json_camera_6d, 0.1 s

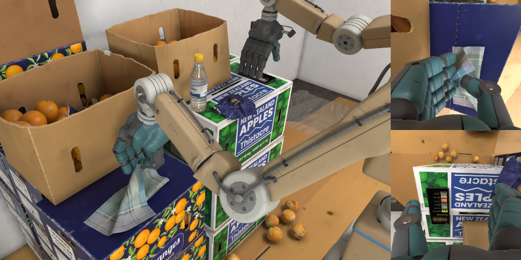R 280 -276 1381, 0 82 57, -70 41 -59, 156, tips 0 -96 181, 43 93 184, 14 93 184, -14 93 184, -43 93 184. L -158 92 977, -23 69 68, 80 54 -27, 0, tips 0 6 175, 43 -11 183, 14 -11 183, -14 -11 183, -43 -11 183. Camera 1569, 0 -82 -57
{"right": {"position": [0.280, -0.276, 1.381], "rotation": [0.718, 0.395, -0.574, -0.696, 0.412, -0.587], "gripper": 0.156, "thumb": [0.000, -0.096, 0.181], "index": [0.043, 0.093, 0.184], "middle": [0.014, 0.093, 0.184], "ring": [-0.014, 0.093, 0.184], "little": [-0.043, 0.093, 0.184]}, "left": {"position": [-0.158, 0.092, 0.977], "rotation": [0.555, -0.482, 0.678, 0.799, 0.535, -0.274], "gripper": 0.000, "thumb": [0.000, 0.006, 0.175], "index": [0.043, -0.011, 0.183], "middle": [0.014, -0.011, 0.183], "ring": [-0.014, -0.011, 0.183], "little": [-0.043, -0.011, 0.183]}}

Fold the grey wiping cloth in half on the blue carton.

{"right": {"position": [0.280, -0.276, 1.381], "rotation": [0.718, 0.395, -0.573, -0.696, 0.412, -0.588], "gripper": 0.156, "thumb": [0.000, -0.096, 0.181], "index": [0.043, 0.093, 0.184], "middle": [0.014, 0.093, 0.184], "ring": [-0.014, 0.093, 0.184], "little": [-0.043, 0.093, 0.184]}, "left": {"position": [-0.151, 0.093, 0.972], "rotation": [0.559, -0.479, 0.677, 0.790, 0.555, -0.260], "gripper": 0.000, "thumb": [0.000, -0.009, 0.167], "index": [0.043, -0.001, 0.178], "middle": [0.014, -0.001, 0.178], "ring": [-0.014, -0.001, 0.178], "little": [-0.043, -0.001, 0.178]}}
